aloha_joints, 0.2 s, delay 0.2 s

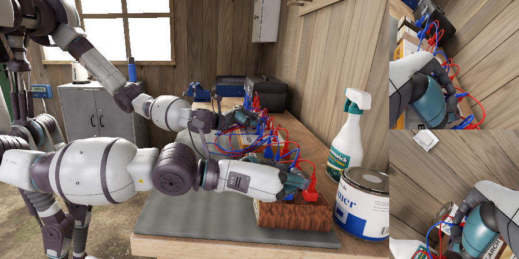R joints 33 28 -8 71 40 -15 72, 910 -422 124, 78 60 -19, 61 -79 1, 0, tips 24 46 133, 27 70 135, 9 56 78. L joints 48 0 -45 60 -52 -68 168, 928 10 98, 97 -14 -21, -14 -99 0, 0, tips 23 -47 134, 27 -70 137, 9 -56 78. Torso joints 567. Base. Camera 741 -882 377, -9 94 -33, 100 9 0
[0.831, -0.006, -0.782, 1.039, -0.908, -1.183, 2.926, 0.00, 0.023, -0.047, 0.134, 0.027, -0.070, 0.137, 0.009, -0.056, 0.078, 0.580, 0.487, -0.134, 1.238, 0.691, -0.253, 1.257, 0.00, 0.024, 0.046, 0.133, 0.027, 0.070, 0.135, 0.009, 0.056, 0.078, 0.567, 0.000, 0.000, 0.000]

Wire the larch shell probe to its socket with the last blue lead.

[0.830, -0.003, -0.782, 1.037, -0.907, -1.172, 2.936, 0.00, 0.028, -0.071, 0.119, 0.033, -0.046, 0.120, 0.009, -0.057, 0.078, 0.584, 0.489, -0.146, 1.222, 0.703, -0.235, 1.250, 0.00, 0.025, 0.054, 0.129, 0.029, 0.060, 0.129, 0.009, 0.056, 0.078, 0.566, 0.000, 0.000, 0.000]
